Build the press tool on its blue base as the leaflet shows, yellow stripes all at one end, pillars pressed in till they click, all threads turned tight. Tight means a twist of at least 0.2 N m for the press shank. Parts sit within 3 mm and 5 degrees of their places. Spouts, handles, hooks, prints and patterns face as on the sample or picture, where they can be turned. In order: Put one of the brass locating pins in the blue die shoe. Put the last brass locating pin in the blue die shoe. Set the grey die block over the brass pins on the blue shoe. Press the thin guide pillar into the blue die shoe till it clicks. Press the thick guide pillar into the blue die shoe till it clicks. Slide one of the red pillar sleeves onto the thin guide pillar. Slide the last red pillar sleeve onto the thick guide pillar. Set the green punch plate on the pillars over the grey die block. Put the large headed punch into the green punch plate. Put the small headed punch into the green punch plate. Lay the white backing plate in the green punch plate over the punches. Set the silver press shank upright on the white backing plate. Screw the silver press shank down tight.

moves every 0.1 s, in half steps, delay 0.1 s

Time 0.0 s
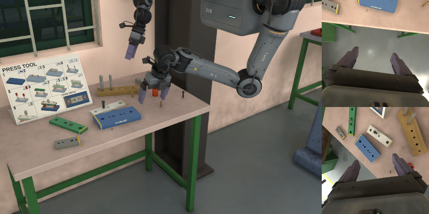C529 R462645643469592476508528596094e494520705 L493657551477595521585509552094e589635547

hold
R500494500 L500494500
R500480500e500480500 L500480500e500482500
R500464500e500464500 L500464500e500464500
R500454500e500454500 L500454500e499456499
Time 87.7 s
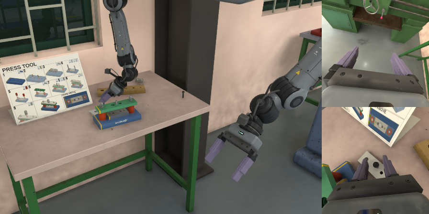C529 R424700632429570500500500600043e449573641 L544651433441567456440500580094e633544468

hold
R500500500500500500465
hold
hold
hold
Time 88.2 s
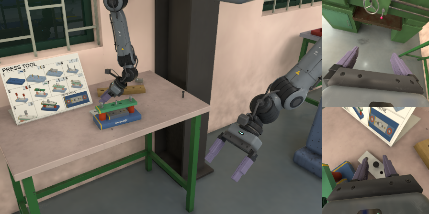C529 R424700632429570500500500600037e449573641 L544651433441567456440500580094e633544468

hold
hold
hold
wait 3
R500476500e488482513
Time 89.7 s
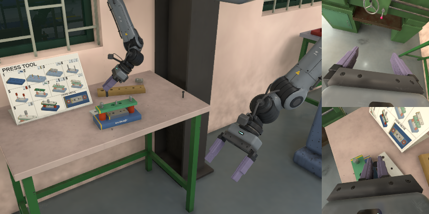C529 R435675613432570478470500595017e443560649 L544651433440567456440500580094e633544468

R541490432499466501500e508518497
R528512452500476500500e514524499
R514530472500486500500e517528499
R507524490e511520500
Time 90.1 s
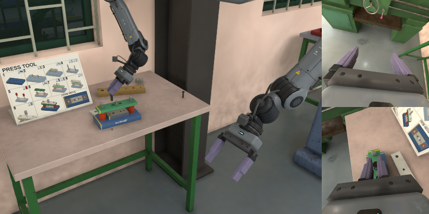C529 R441676603437570466453500588017e444564648 L544651433441567456440500580094e633544468

Re504506501
hold
R500500500
R500504500
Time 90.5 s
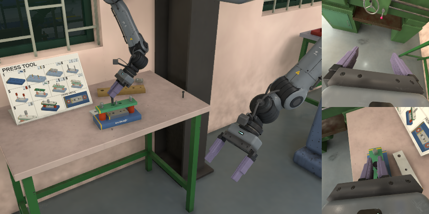C529 R441678602437570466452500588017e446566648 L544651433441567456440500580094e633544468

R500514500497500500500e509512505
R500522500e516520512
R501524501e515520511
R500520500e512516505
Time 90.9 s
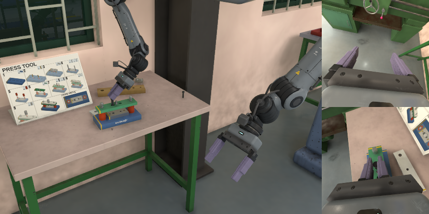C529 R442682602437569465452501588017e448570650 L544651433441567456440500580094e633544468

R500512500
hold
R500500500
hold
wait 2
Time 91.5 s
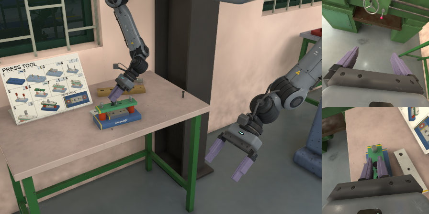C529 R441684602437569465452501588017e449571650 L544651433441567456440500580094e633544468

R500510500
R500520500e511514502
R500522500e516516506
R500520500e513514504
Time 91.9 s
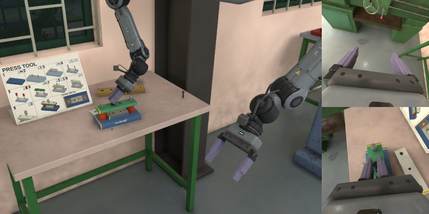C529 R441687602437569465452501588017e450572650 L544651433441567456440500580094e633544468

R500512500
hold
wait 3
R499500499500500500512
hold
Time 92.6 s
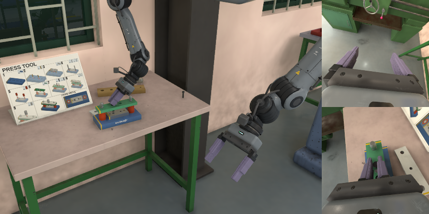C529 R442689602437570465452501588017e452574651 L544651433441567456440500580094e633544468

hold
hold
hold
hold
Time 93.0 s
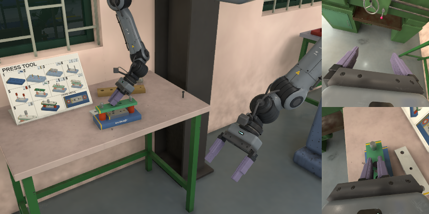C529 R441689602437570465452501588025e452574651 L544651433441567456440500580094e633544468

hold
hold
R501488501
R503466503e496482529
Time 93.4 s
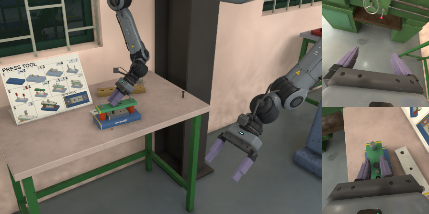C529 R442688602437569465452501588029e452574651 L544651433441567456440500580094e633544468

R515446511499494499510e498470552
R532432524501484499500e497460562
R554444536501472499500e504464564
R571472546501464499500e517480556
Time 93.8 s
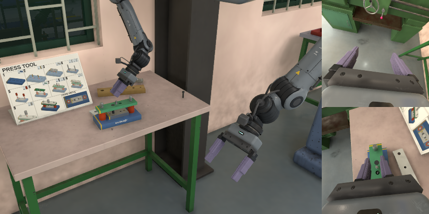C529 R448675607443571458442501581034e452566664 L544651433440567456440500580094e633544468

R585500556501460499500e526494548
R589516557501458499500
R586524557501458499500e524510527
R586526554501458499500e527512524
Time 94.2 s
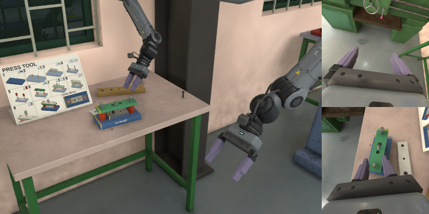C529 R467677619459572444420501560039e457566672 L544651433440567456440500580094e633544468

R586524557501458499500e525512520
R585524556501460499500e526512521
R586524557501460499500
R585524559504460498500
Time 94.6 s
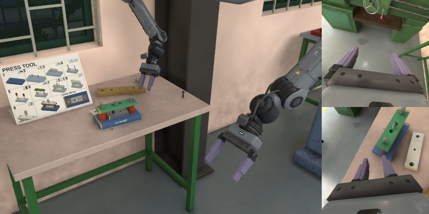C529 R484682630476573436407501536039e461568676 L544651433440567456440500580094e633544468

R583524557503460500500
R585524556503460500500e527516512
R586524557503458500500e530512517
R585524559503458500500e530514514
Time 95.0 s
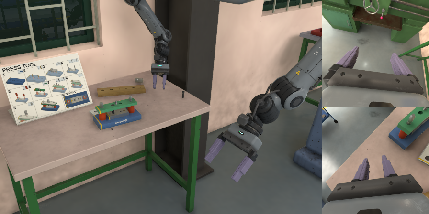C529 R505688645500574433400500501039e469573679 L544651433441567456440500580094e633544468

R583524557503460500500
R585524556503460500500
R583524557504460501500
R582522559504460501500
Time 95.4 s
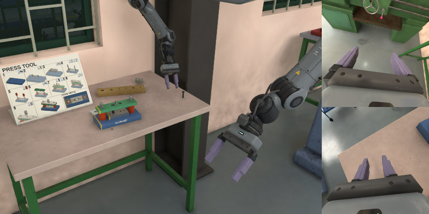C529 R524693658520576438405500470039e476578680 L544651433441567456440500580094e633544468

R572520549503466500500
R554516536501474501500
R534510523501484501500
R513504509
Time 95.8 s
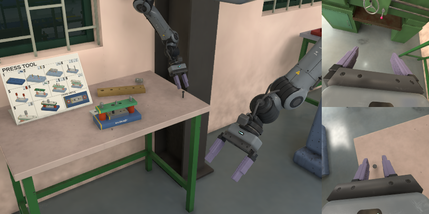C529 R536697666531577444413500451039e481582679 L544651433441567456440500580094e633544468

hold
hold
R500500500
R499506501500498500500
R499516501
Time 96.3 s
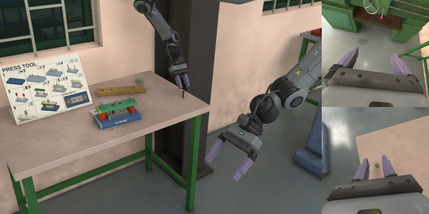C529 R536697666532577444413500451039e481582679 L544651433441567456440500580094e633544468

R499522499
R501522499
R500518500503500500500
R500514500
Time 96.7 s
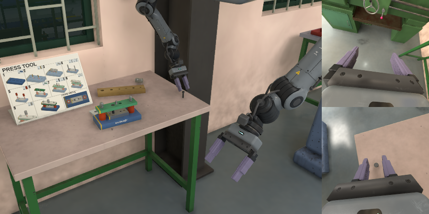C529 R536701666532577444413500450039e484585678 L544651433441567456440500580094e633544468

R497508500
hold
hold
R500500500500500500461
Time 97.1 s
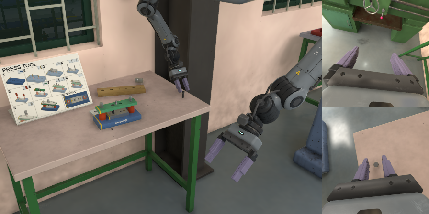C529 R536703667532577445413501450039e485585678 L544651433441567456440500580094e633544468

hold
hold
hold
hold
hold
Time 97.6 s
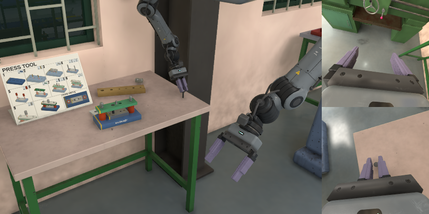C529 R536703667532577445413501450013e485585678 L544651433441567456440500580094e633544468

hold
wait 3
R497478497500502500500
R488454492500506500500
R461448475500518500500
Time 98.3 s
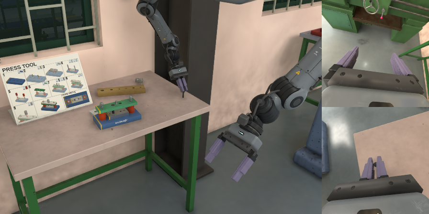C529 R536701666532577445413501451013e483584678 L545651433441567456440500580094e633544468

R437450456499532499500e455462508
R424456444497540500500e461464507
R420464443499544501500e468464508
R417466443500544500500
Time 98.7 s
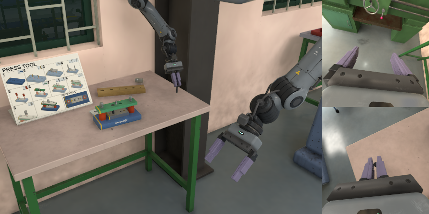C529 R522689656517577439403500474013e471574680 L544651433440567456440500580094e633544468

R417466443500544500500
R415466441499544501500
R417466443499544501500
R417466443500544500500
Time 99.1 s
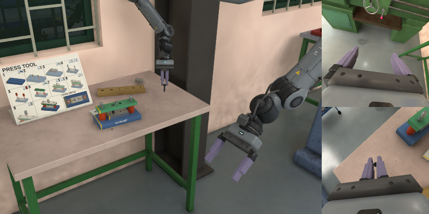C529 R503682643495577437400500508013e465566682 L544651433440567456440500580094e633544468

R417466443500544500500
R418466444500544500500
R418466444499542501500e480482492
R417466443499544501500
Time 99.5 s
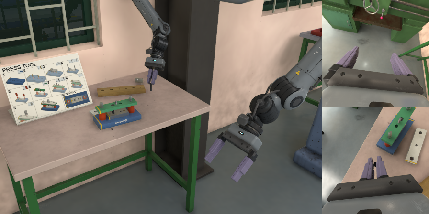C529 R487675632477578441407500537013e462561683 L544651433440567456440500580094e633544468

R417466443500544500500
R417466446500544500500
R418468444500544500500
R418480444500544500500
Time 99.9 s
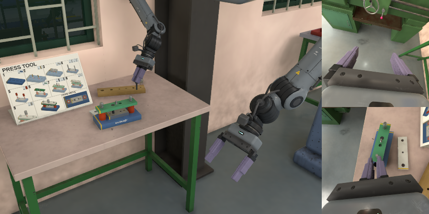C529 R466666618456577454428500569013e457557680 L544651433440567456440500580094e633544468

R421496447500542500500
R440530459500532500500
R462558473501520501500
R484562488
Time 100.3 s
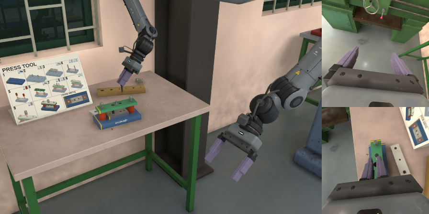C529 R451669608445577468450500586013e456563674 L544651433440567456440500580094e633544468

R497550497500502500500e506532476
R501528501
R500508500
hold
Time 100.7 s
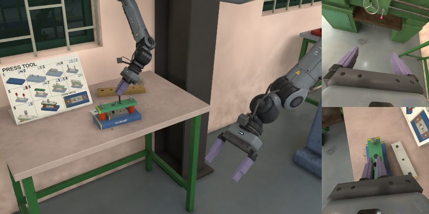C529 R450678607444577469452500588013e457568670 L544651433441567456440500580094e633544468

hold
hold
hold
R500512500497500500500
R501524499494500500500
